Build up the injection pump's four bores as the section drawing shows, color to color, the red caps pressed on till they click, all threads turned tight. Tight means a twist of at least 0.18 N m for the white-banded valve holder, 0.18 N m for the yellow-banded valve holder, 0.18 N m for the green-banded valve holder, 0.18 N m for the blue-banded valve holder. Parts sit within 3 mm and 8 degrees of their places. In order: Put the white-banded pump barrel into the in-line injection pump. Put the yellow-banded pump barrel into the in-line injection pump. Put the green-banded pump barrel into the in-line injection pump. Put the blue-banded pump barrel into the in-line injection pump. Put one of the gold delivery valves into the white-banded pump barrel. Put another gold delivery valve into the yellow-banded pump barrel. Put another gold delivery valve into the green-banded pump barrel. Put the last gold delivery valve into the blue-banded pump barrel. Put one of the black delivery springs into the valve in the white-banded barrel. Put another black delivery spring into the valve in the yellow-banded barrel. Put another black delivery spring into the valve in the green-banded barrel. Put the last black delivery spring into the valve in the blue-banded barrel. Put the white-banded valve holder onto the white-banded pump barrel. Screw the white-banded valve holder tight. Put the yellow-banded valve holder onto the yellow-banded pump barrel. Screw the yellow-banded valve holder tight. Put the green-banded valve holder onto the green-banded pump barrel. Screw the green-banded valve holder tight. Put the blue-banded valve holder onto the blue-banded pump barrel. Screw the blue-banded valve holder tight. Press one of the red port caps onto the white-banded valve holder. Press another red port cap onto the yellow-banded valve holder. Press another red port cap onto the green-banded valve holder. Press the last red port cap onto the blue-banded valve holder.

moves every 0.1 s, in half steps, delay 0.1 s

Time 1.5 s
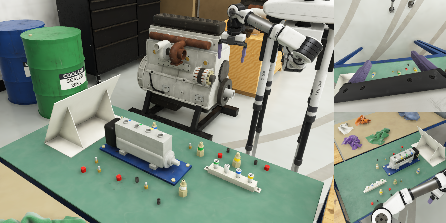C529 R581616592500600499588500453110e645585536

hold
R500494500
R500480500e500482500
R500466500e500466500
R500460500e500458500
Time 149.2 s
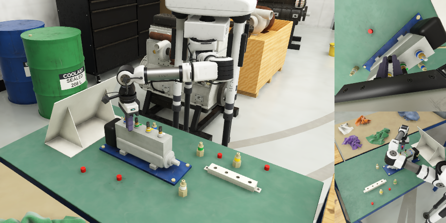C529 R462654500500600500456500590013e551594506

R478442580
R482458569
R485478552
R490502531
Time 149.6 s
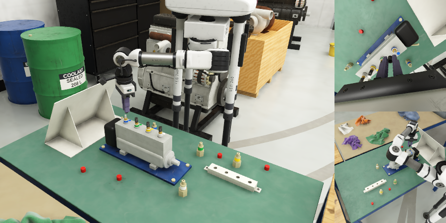C529 R458645514500600500456500590013e547587508

R497516512
R500516500
R501508498
hold
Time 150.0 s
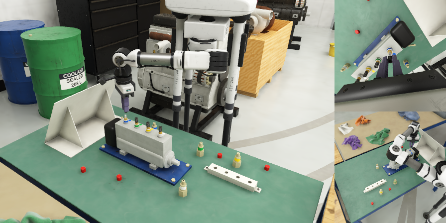C529 R457647516500600500456500590013e546588507

R500502500
hold
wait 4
R498502499
R496504498
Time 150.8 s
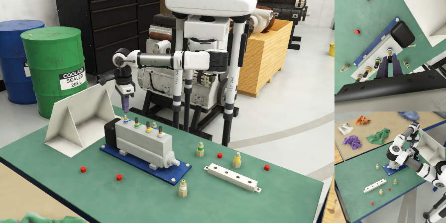C529 R457648516500600500456500590013e546589507

R495506496
R495510496
R498512499
R499512502
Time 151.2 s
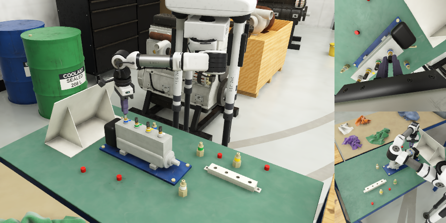C529 R456650515500600500456500590013e545590507

R500510500
R500510500
R500512500
R500512500
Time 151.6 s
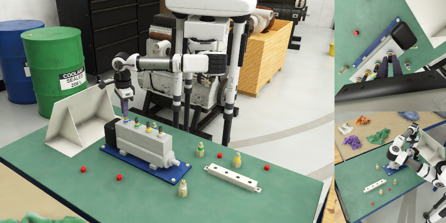C529 R456652515500600500456500590013e545591507

R502510501
R502510501
hold
hold
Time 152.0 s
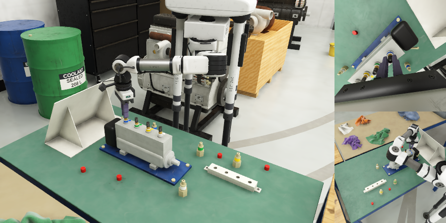C529 R456654515500600500456500590013e545592506

hold
R498502499500500500516
hold
R500502500
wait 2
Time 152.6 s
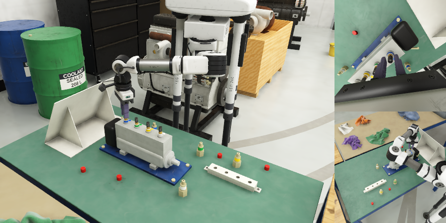C529 R456654515500600500456500590029e545592506

hold
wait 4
R500480500
R502458496500498500521
R514438484500490500500
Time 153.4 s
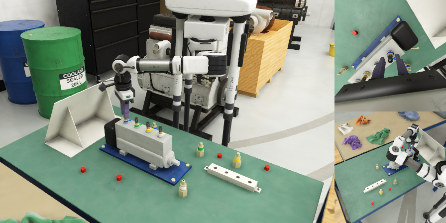C529 R456651515500600500456500590029e546590507

R528434467500482500500
R549470446500476500500
R563514430500470500500
R570536420501466498500
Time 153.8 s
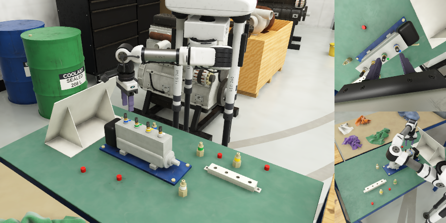C529 R464642506500600500443500582050e556586509

R570540420501464498500
R571540423500462500500
R571540423500460500500
R569540422498458499500e546524506
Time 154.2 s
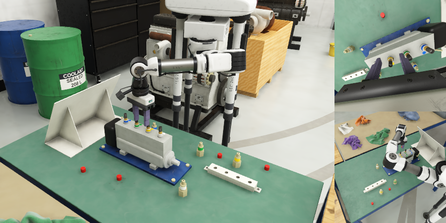C529 R480651490500600501423500563050e568590510

R569540422498458499500
R571540423500460500500
R571540423500460500500
R568540424498462499500
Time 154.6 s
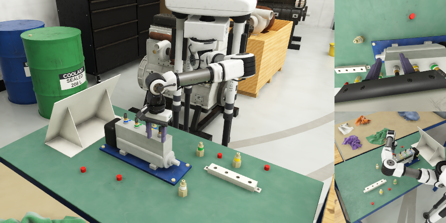C529 R496660473500600501407500536050e577596511

R568542424498464499500
R569540422500466500500
R567540425500470500500
R553546443498478499500
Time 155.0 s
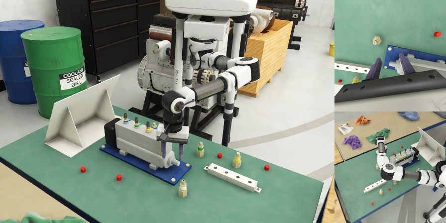C529 R511668456500600501400500510050e580601512

R535548461498486499500
R517542482498492499500
R505530494
R500518500
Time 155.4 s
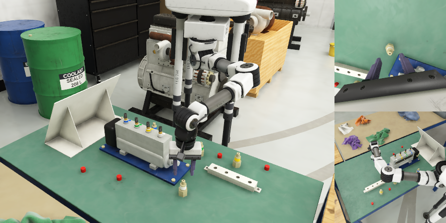C529 R518678449500600500400500500050e580606511

R498508499
hold
R500500500
hold
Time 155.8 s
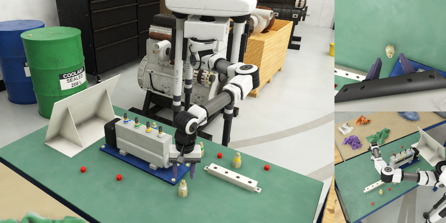C529 R518679449500600500400500500050e580607511

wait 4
R500516500
R502532501
R502550501
R500558500
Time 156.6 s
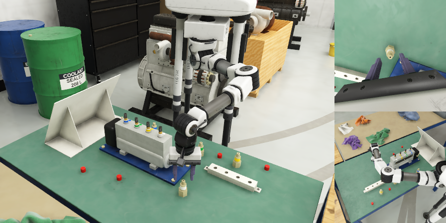C529 R518684449500600500400500500050e580610511

R499558502
R499548502
R500534500500500500500
R500522500
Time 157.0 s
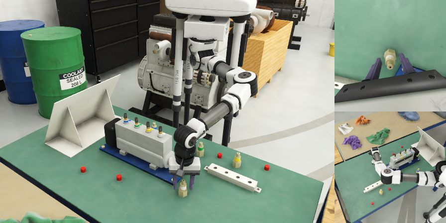C529 R518696449500600500400500500050e579615510

R500512500
hold
R500502500
R500500500500500500460
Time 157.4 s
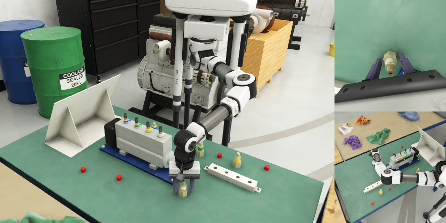C529 R518698449500600500400500500050e579616510

R500500500500500500460
R500500500500500500460
R500500500
R500500500500500500464
hold
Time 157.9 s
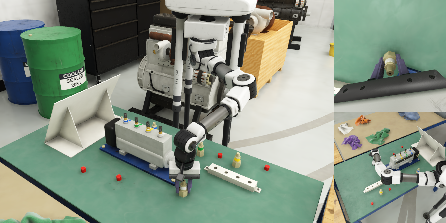C529 R518698449500600500400500500032e579616510

hold
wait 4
R500482500500498500500
R499460502500494500500
R496430505500482500500
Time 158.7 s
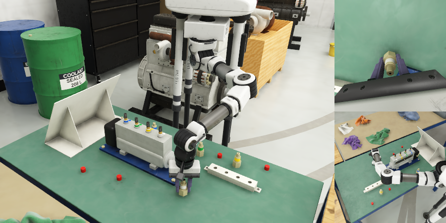C529 R518694449500600500400500498032e579614510

R493408510500468500500
R488398521500458500500
R480400533500452500500
R473408545502446501500
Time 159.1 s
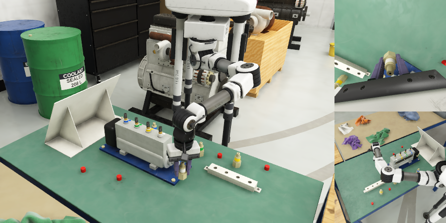C529 R515674453500600499405500469032e581601512

R468416556502442501500
R463426567503440499500
R458434571501438498500
R455438574500440500500e494452513
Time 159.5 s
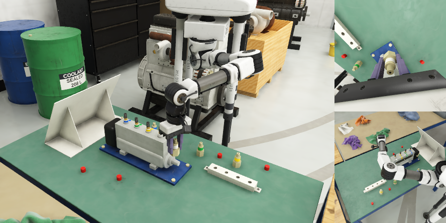C529 R507657467500600500428500430032e581589515

R454438576502444501500e496470509
R456440577502448501500e495488502
R457446575502454501500e493502497
R464464563502464501500e489502495
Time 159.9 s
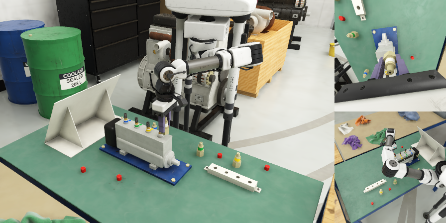C529 R497645483500600499460499408032e580585517

R474484547503476499500e488496497
R484504526500486500500
R493516510500494500500
R499514502
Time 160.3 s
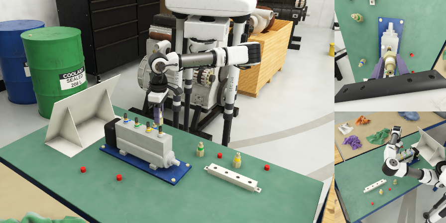C529 R493644490500600500472500404032e579584516

R500508500
hold
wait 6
R503500499
R505502498
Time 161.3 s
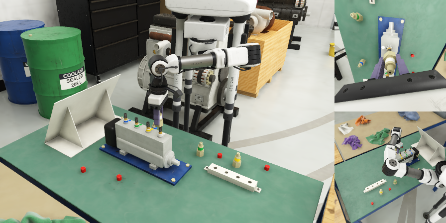C529 R493646490500600500472500404032e579585516

R507504499
R509506500
R507508499
R503508499
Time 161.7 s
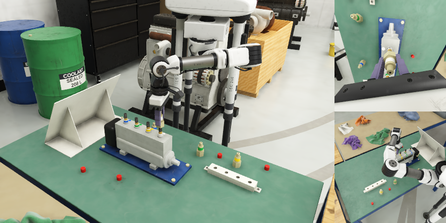C529 R495647490500600500472500404032e580586516

R500510500
R499510502
R500510500
R500510500
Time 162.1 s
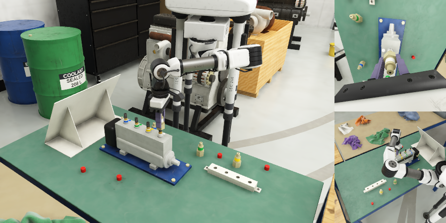C529 R495649490500600500472500404032e580587516

R500510500
R500510500
R500510500
R499510502
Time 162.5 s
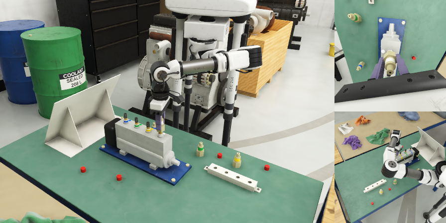C529 R495652490500600500472500404032e580588515

R499510502
R500508500500508500500
R500504500500516500500
R500502500500504500500
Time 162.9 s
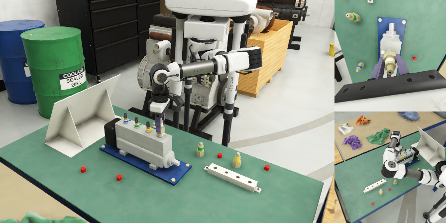C529 R495654490500600500468500405032e580589515

R500502500500488500500
R503506499500488500500
R503508499
R500510500
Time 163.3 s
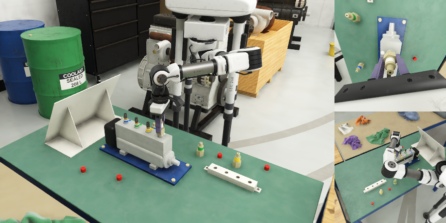C529 R495655490500600500472500404032e581589515

R500510500
R500510500
R500506500
hold
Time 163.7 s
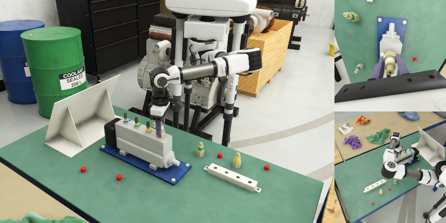C529 R495657490500600500472500404032e580590515

hold
R500500500500544500500
R499500502499588502500
R499500502499606502500
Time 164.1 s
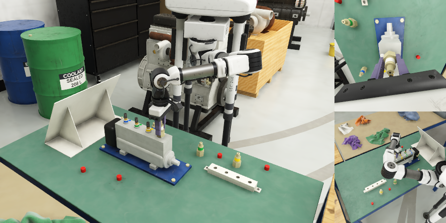C529 R495658490500600500443500418032e581592514

R499500502499608502500e505532494
R499500502499606502500
R501500503499606502500
R501500503499608502500
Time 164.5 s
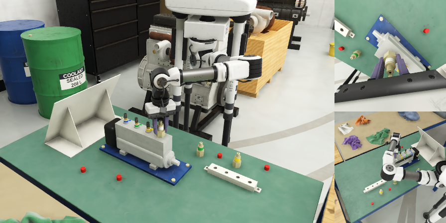C529 R495658490500600500401500484032e582597513

R501500503500608500500
R501500503500606500500
R501500503502606501500
R502500501502608501500
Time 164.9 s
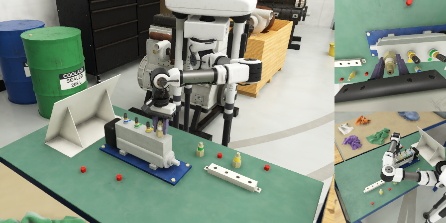C529 R495658490500600500420500560032e582601513

R502500501501608503500
R502500501501606503500e505526498
R502500501500606500500
R502500501500606500500
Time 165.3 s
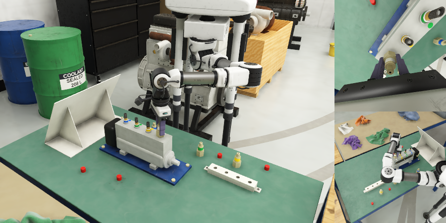C529 R495658490500600500488500599032e582605512

R502500501500606500500
R502500501500608500500
R502500501500608500500
R502500501500606500500
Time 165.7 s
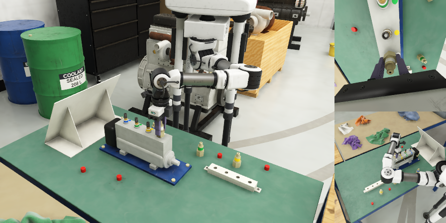C529 R495658490500600500564500577032e582607512

R500500500500606500500e496516498
R500500500500606500500
R500500500499608502500
R500500500501608503500
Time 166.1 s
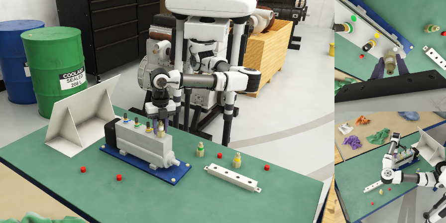C529 R495658489500600500600500508032e581610511

R500500500502606501500
R500500500500606500500
R500500500499600502500
R500500500499562502500
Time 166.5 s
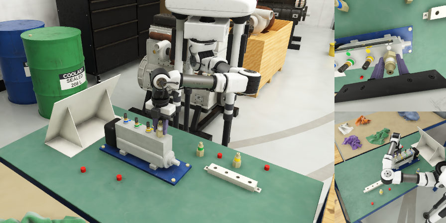C529 R495658489500600500576500435032e581612511

R500500500500522500500
hold
hold
R500502500500500500512
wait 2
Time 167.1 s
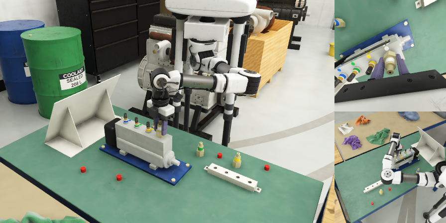C529 R495658489500600500569500428032e581612511

hold
R500500500
hold
R500500500500492500500
R500500500500456500500
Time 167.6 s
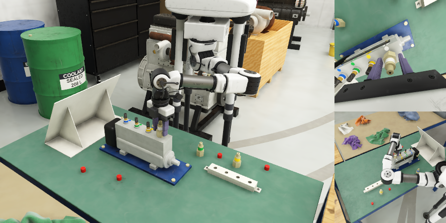C529 R495658489500600500570500428044e581612511

R500500500500416500500
R502500501500396500500
R500500500500394500500
R500498500500394500500
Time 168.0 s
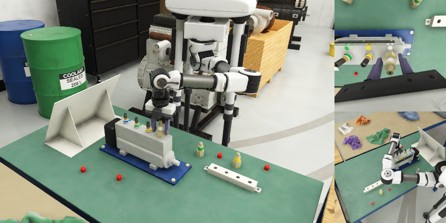C529 R496658490500600500598500483044e582610512

R500498500500392500500
R500500500500392500500
R500500500502394501500
R500500500502394501500e502496501
